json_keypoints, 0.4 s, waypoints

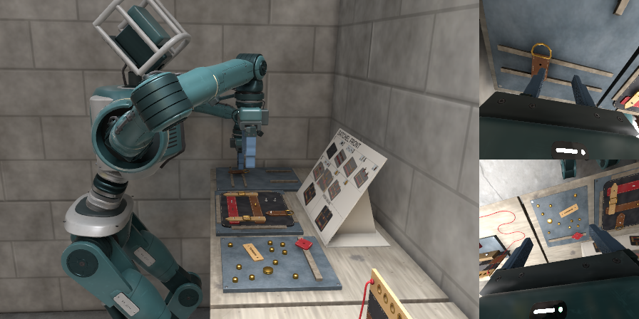R 333 -250 284, 0 0 -100, 0 100 0, 110. L 367 447 56, 0 -1 -100, 2 -100 1, 52. Base. Camera 244 -1192 539, 7 96 -27, 100 -7 2
{"right": {"points": [332.8, -250.5, 404.3, 332.8, -315.4, 284.3, 332.9, -185.4, 284.4]}, "left": {"points": [367.3, 448.1, 176.2, 368.2, 411.2, 56.4, 366.5, 483.4, 56.0]}, "base": [0.0, 0.0, 0.000]}

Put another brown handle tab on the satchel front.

{"right": {"points": [332.8, -250.5, 404.3, 332.9, -315.5, 284.3, 333.0, -185.5, 284.3]}, "left": {"points": [358.0, 488.6, 168.2, 359.1, 451.9, 48.4, 357.1, 524.2, 48.0]}, "base": [-0.1, 0.2, 0.000]}
